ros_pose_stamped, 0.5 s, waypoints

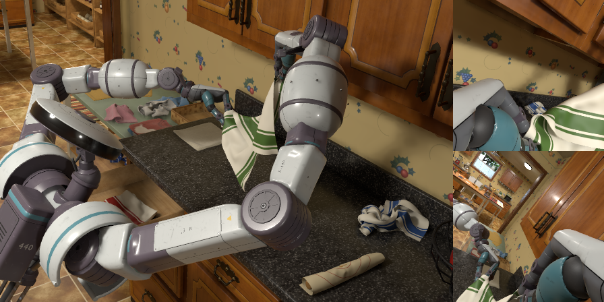R 681 -175 1465, 21 36 -91, 29 87 41, 0, tips 21 50 154, 30 63 155, 4 62 155. L 724 111 1191, -11 -83 -54, -97 21 -13, 0, tips 21 -49 154, 30 -65 156, 5 -61 154. Base. Camera -305 -1171 1957, 55 68 -47, 79 -60 6
right_pose: {position: {x: 0.6814, y: -0.1752, z: 1.4647}, orientation: {x: 0.167, y: 0.963, z: 0.198, w: 0.076}}
right_gripper: {position: 0.0000}
right_thumb: {thumb_x: 0.0210, thumb_y: 0.0496, thumb_z: 0.1539}
right_index: {index_x: 0.0296, index_y: 0.0625, index_z: 0.1549}
right_middle: {middle_x: 0.0044, middle_y: 0.0619, middle_z: 0.1551}
left_pose: {position: {x: 0.7238, y: 0.1111, z: 1.1914}, orientation: {x: 0.526, y: -0.703, z: 0.341, w: 0.336}}
left_gripper: {position: 0.0000}
left_thumb: {thumb_x: 0.0210, thumb_y: -0.0494, thumb_z: 0.1542}
left_index: {index_x: 0.0296, index_y: -0.0647, index_z: 0.1555}
left_middle: {middle_x: 0.0050, middle_y: -0.0608, middle_z: 0.1539}
base: {forward: 0.0000, left: 0.0000, turn_left: 0.000}

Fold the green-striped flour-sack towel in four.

right_pose: {position: {x: 0.6810, y: -0.2252, z: 1.3847}, orientation: {x: 0.229, y: 0.949, z: 0.217, w: -0.023}}
right_thumb: {thumb_x: 0.0253, thumb_y: 0.0854, thumb_z: 0.1373}
right_index: {index_x: 0.0277, index_y: 0.0388, index_z: 0.1433}
right_middle: {middle_x: 0.0068, middle_y: 0.0497, middle_z: 0.1481}
left_pose: {position: {x: 0.7120, y: 0.1451, z: 1.2614}, orientation: {x: 0.557, y: -0.748, z: 0.285, w: 0.219}}
left_thumb: {thumb_x: 0.0255, thumb_y: -0.0859, thumb_z: 0.1377}
left_index: {index_x: 0.0284, index_y: -0.0395, index_z: 0.1442}
left_middle: {middle_x: 0.0066, middle_y: -0.0513, middle_z: 0.1488}
base: {forward: 0.0001, left: -0.0001, turn_left: 0.000}
